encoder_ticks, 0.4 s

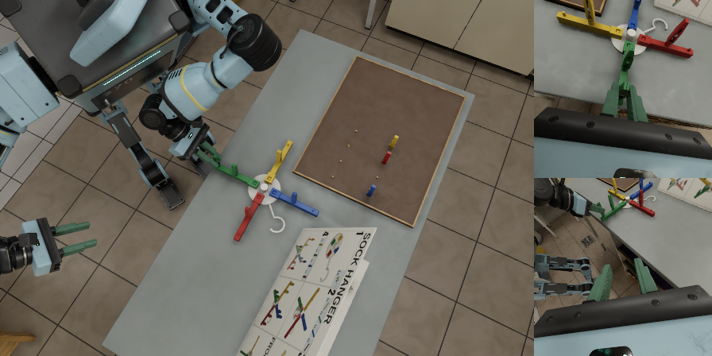R joints 61 64 -5 107 -61 88 -49, 458 -314 171, 11 81 -58, 99 -13 0, 37. L joints 140 1 -114 124 -112 99 148, 432 44 56, 65 30 -70, 43 -90 1, 14. Torso joints 343. Base. Camera 919 -109 1058, -33 21 -92, 61 79 -4
2744,2774,1991,3267,1359,3052,1492,37,3645,2064,751,3460,768,3170,3734,14,343,0,0,2048

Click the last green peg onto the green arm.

2744,2774,1991,3267,1358,3051,1492,37,3640,2061,746,3457,762,3170,3738,0,343,0,0,2048
